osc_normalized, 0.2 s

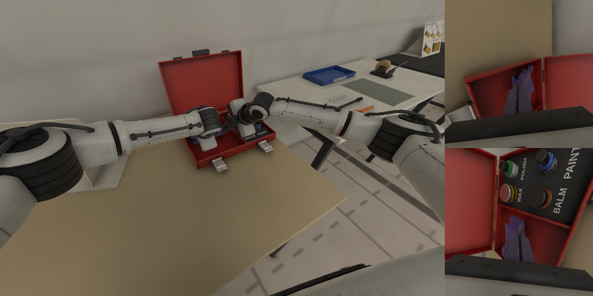R 683 -177 70, 63 25 -74, -72 -16 -67, 4. L 658 -64 70, 67 5 -74, 73 17 67, 4. Base. Head -15 45. Camera 149 -22 503, 69 -19 -70, -26 -96 0

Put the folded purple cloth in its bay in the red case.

[-0.074, -0.020, -0.119, -0.047, 0.189, 0.001, 0.90, -0.079, -0.020, -0.115, -0.036, 0.186, 0.001, 1.00, 0.000, 0.000, 0.000, 0.000, 0.000]
